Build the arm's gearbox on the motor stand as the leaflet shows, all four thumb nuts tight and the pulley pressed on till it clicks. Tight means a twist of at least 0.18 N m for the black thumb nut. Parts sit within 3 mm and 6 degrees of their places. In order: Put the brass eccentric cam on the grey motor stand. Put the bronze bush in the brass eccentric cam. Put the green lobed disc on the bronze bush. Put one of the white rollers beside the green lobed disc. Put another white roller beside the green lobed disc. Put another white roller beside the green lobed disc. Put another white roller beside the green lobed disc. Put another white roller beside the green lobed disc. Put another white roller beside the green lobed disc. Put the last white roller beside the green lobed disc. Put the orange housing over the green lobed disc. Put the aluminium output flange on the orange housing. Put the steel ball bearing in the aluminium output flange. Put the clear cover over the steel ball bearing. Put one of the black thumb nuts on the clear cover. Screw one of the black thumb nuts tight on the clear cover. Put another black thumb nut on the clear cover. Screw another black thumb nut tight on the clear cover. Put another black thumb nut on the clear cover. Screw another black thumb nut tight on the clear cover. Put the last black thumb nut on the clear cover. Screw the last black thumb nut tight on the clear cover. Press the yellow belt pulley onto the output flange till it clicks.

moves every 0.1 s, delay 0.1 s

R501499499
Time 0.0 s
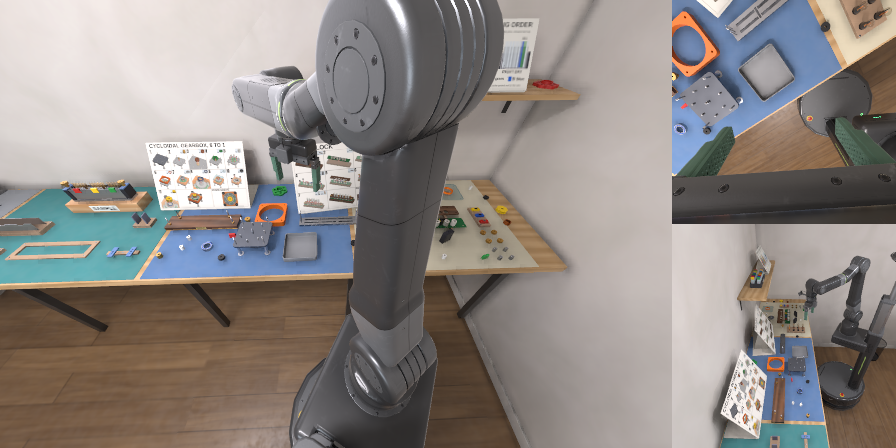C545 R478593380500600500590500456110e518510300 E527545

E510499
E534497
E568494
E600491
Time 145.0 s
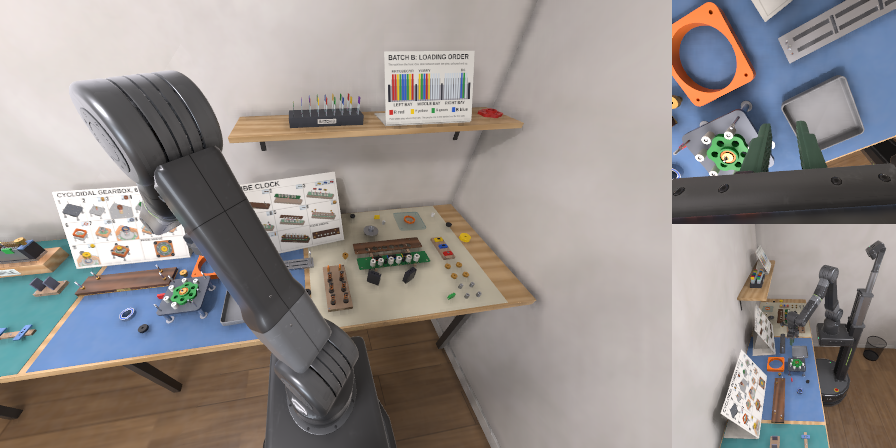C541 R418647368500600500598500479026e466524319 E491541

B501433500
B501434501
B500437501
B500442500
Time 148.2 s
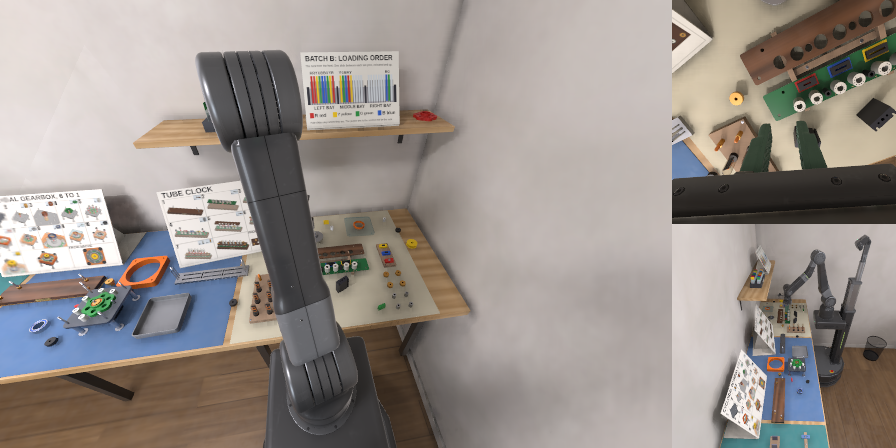C541 R467644385499600500597501478026e472515325 E491541

R533507528
R527509531
R521511534
R516512537
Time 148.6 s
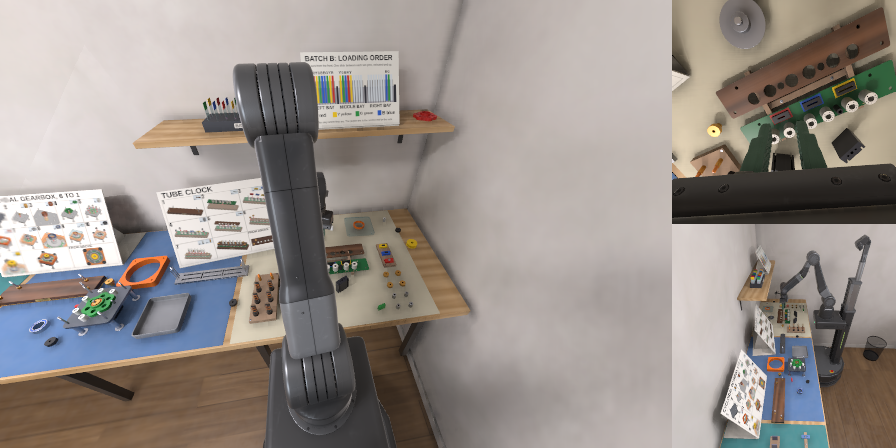C541 R480647398499600500597501478026e476521337 E491541

R511513539
R507513540
R505513540
R505513540
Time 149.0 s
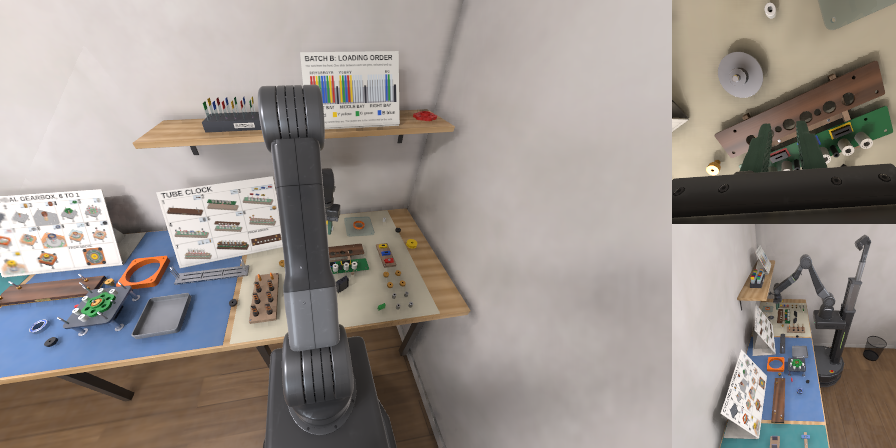C541 R485653415499600500597500478026e477531352 E491541

R505514540
R504514539
R504511534
R503508528
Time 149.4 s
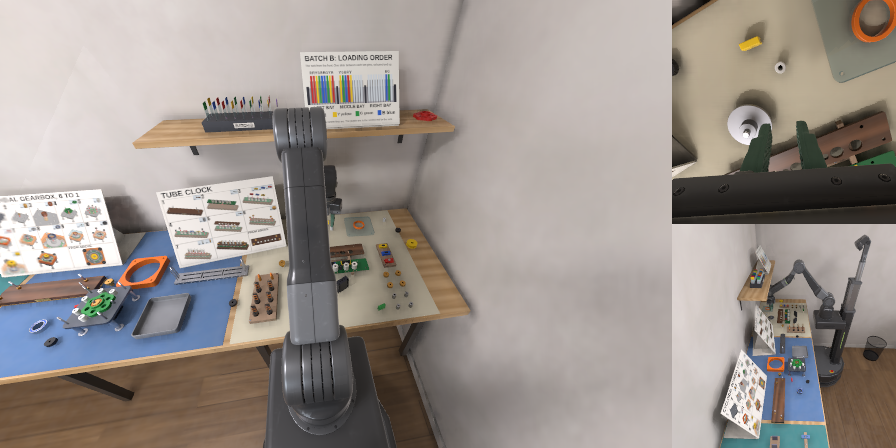C541 R487660433500600500597500478026e478542364 E491541

R503506521
R502504515
R501502507
hold
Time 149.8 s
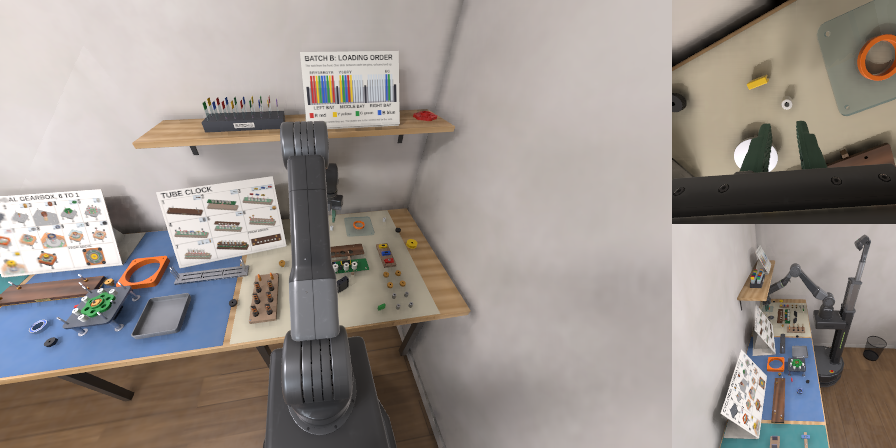C541 R488662441500600500597500478026e478547368 E491541

hold
hold
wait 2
R499499499
hold
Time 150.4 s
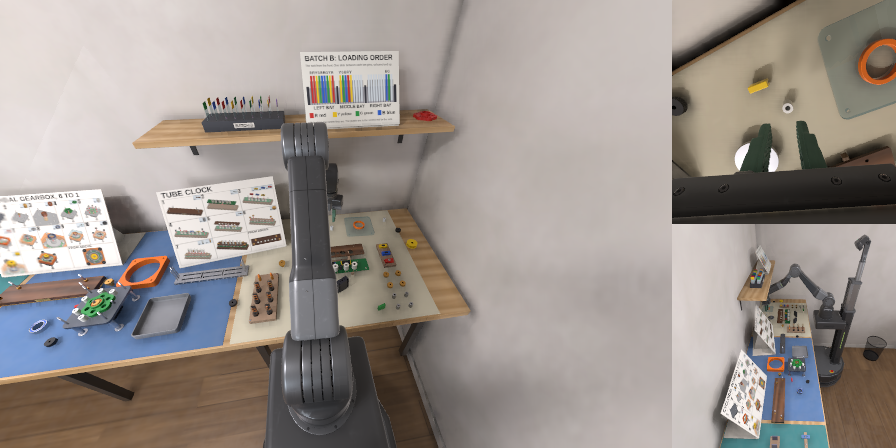C541 R488662442500600500597500478026e478547368 E491541

hold
hold
R501502500
R502506501
R503509502
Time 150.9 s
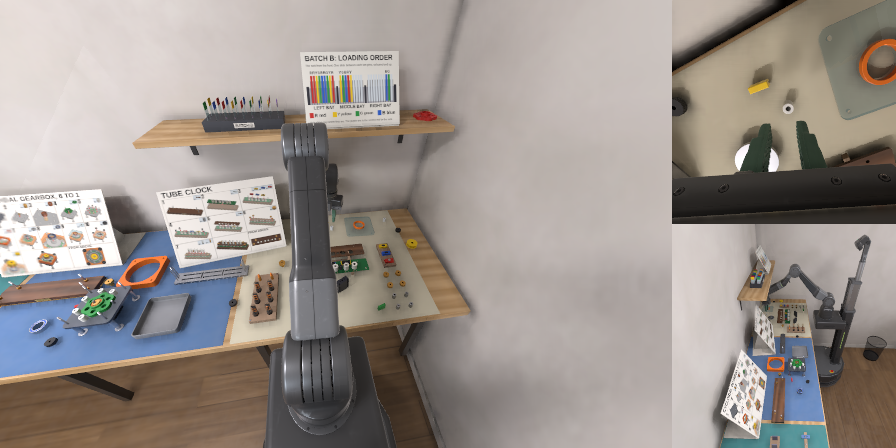C541 R489664442500600500597500478026e478548369 E491541

R503511502
R503515502
R503518502
R502516501
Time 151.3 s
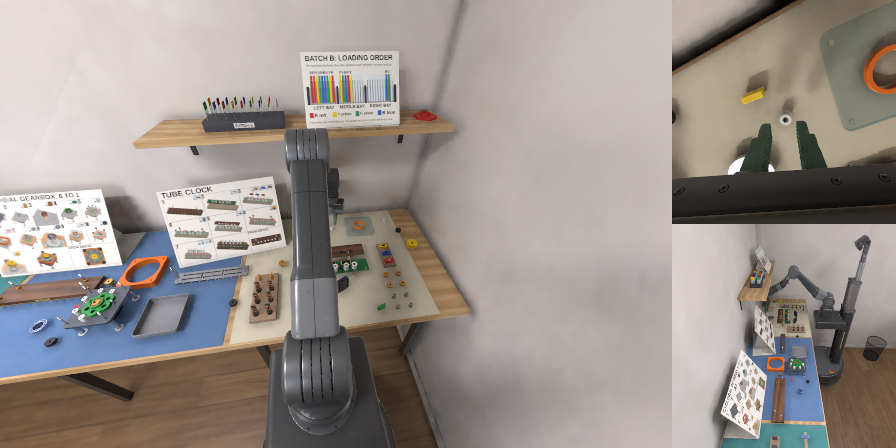C541 R490671443500600500597500478026e479553372 E491541

R500512500
R499510499
R499507499
R499503499
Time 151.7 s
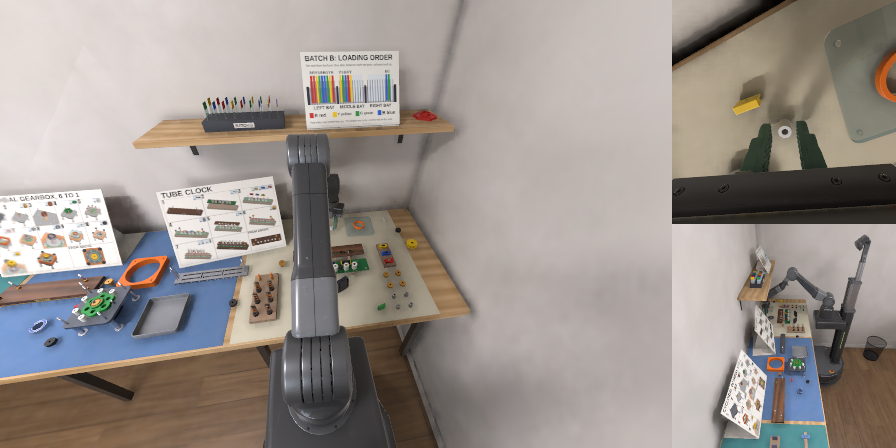C541 R490675443500600500597500478026e479555374 E491541

hold
hold
hold
R500499499500500500474
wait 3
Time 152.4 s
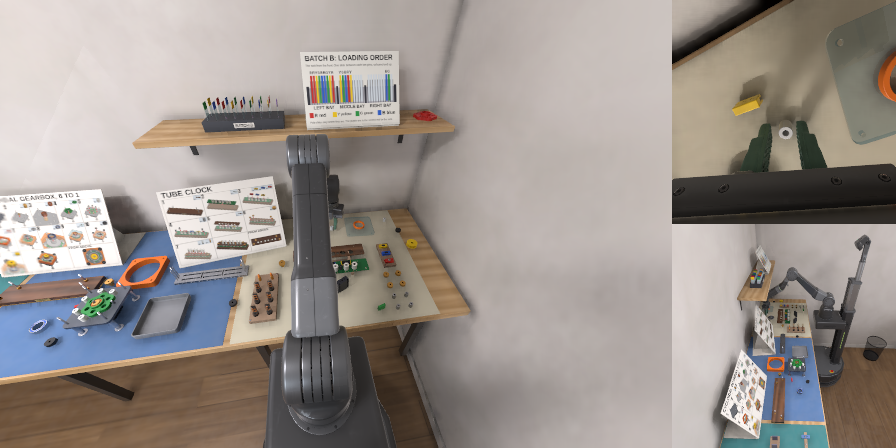C541 R490676443500600500597500478019e478556374 E491541

hold
hold
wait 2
R500492499
R500485499
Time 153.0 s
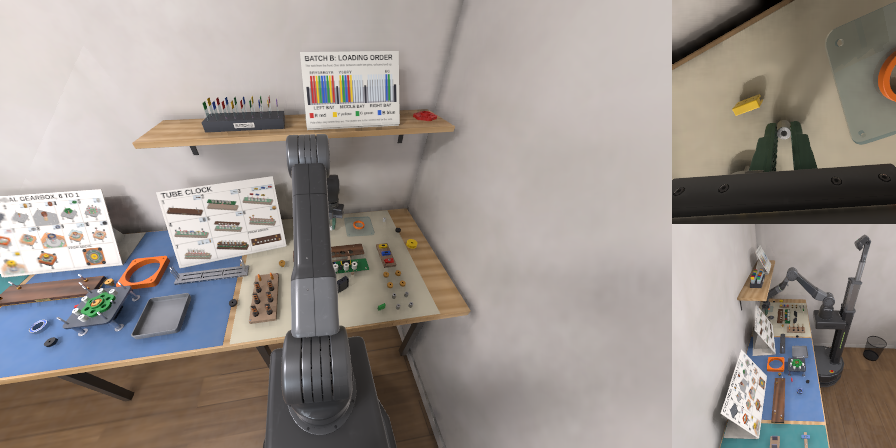C541 R490675443500600500597500478014e478555374 E491541

R500476498
R500470497
R499464490500499500500
R497462481500498500500
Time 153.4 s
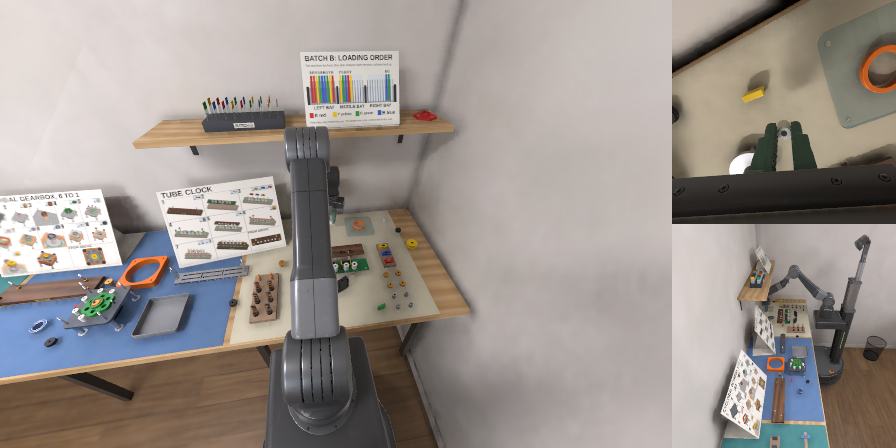C541 R490662442500600500598500478014e479547368 E491541

R495467470500497500500
R493476462500496500500
R492483458499495500500
R492487457499495500500
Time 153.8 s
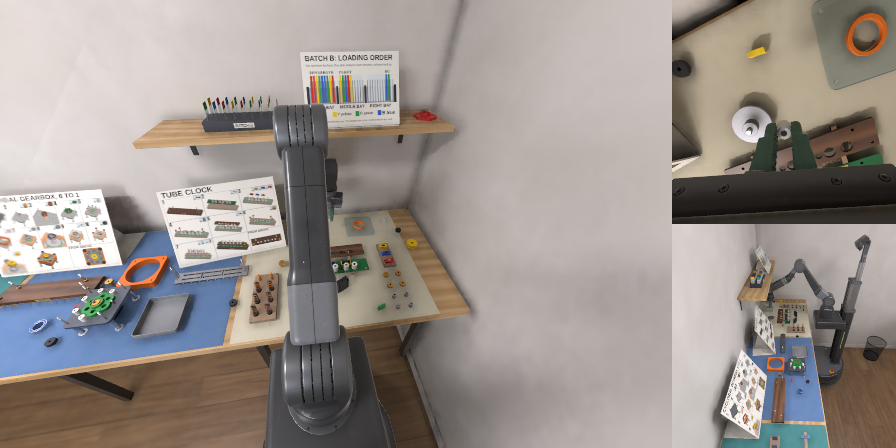C541 R487651427500600500599501484014e478533355 E491541

R491489456500495500500
R491489456500495500500
R491489455499495500500
R489489455499495500500
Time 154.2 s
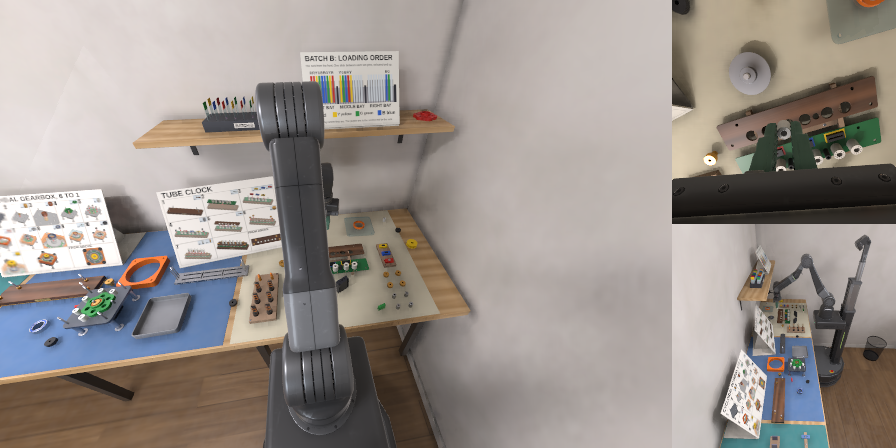C541 R483647410500600501600500491014e477525344 E491541

R485490457500494500500
R480491459500493500500
R474493464499492500500
R468494469499491500500
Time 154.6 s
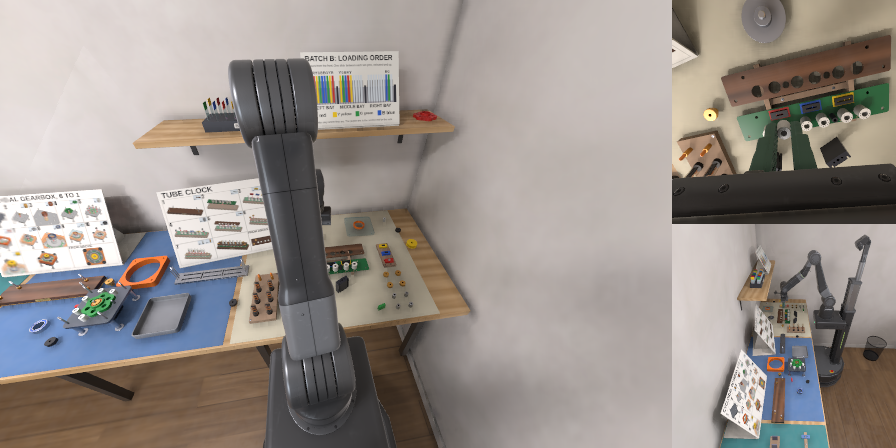C541 R474642390500600500600500502014e474516327 E491541

R462497475500490501500
R458498481500490501500
R456498485499490500500
R456498486499490500500
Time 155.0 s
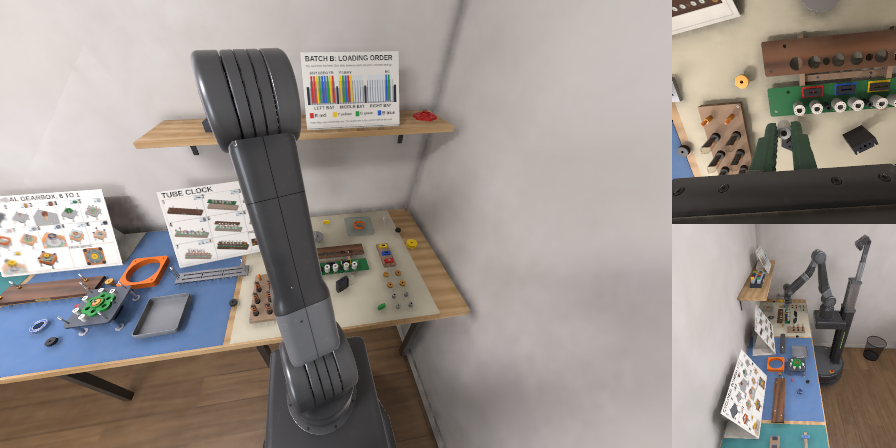C541 R458642382500600500599500515014e469514321 E491541

R456498486500489501500
R456499486500489501500
R456500486500490501500
R457500486500490501500
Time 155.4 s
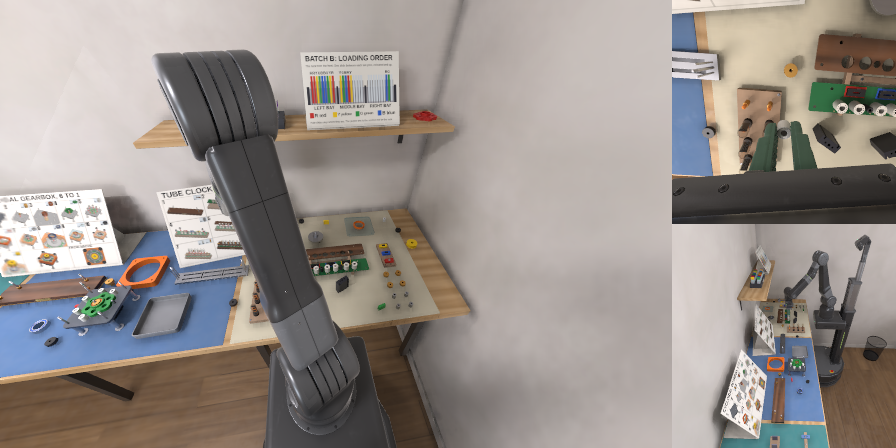C541 R439641376500600500595500531014e462514318 E491541

R457500486500490501500
R456500486500490501500
R456500485499490500500
R456499485500490500500
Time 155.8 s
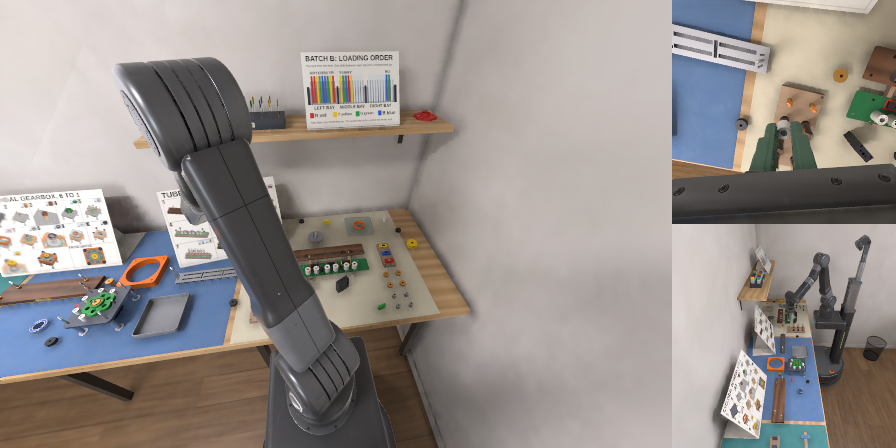C542 R424649374500600500588500548014e460524320 E491541

R457499485500489501500
R457499486500489501500
R457499487500490501500
R457499486499490501500
